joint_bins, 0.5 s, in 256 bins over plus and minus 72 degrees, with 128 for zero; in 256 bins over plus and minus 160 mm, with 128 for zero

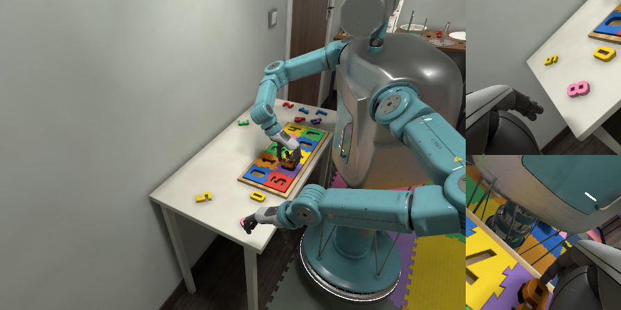R joints 78 21 -91 101 104 -74 -77, 322 -15 51, -2 1 -100, -87 49 2, 32, tips 15 13 125, 15 77 126, 6 44 72. L joints 51 98 -64 124 80 -30 2, 409 381 104, 0 1 -100, -88 48 0, 96, tips 15 12 123, 21 -106 124, 4 -106 125. Torso joints 237. Base. Camera 430 874 766, 10 -79 -61, -100 -7 -7

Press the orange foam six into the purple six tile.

125 126 127 125 127 129 126 77 128 128 128 128 128 128 128 128 128 128 128 128 128 128 128 128 255 128 128 128 128 128 128 128 128 128 128 128 128 128
